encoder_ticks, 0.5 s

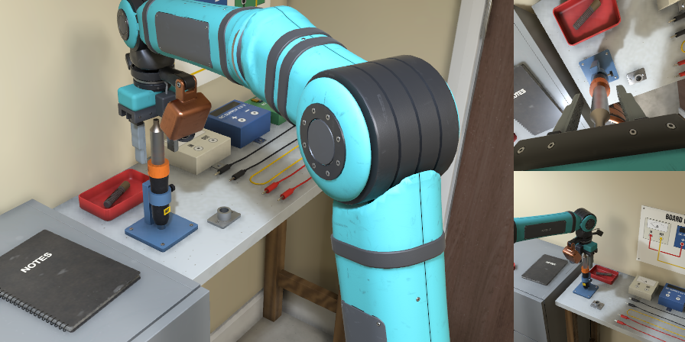R joints 37 13 88 0 80 166, 639 -435 168, 0 0 -100, -39 -92 0, 55. Camera 83 458 723, 33 -80 -50, -92 -40 3
2468,2191,3048,2048,2953,3935,55

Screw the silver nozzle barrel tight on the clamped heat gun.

2468,2183,2976,2047,3025,3920,55
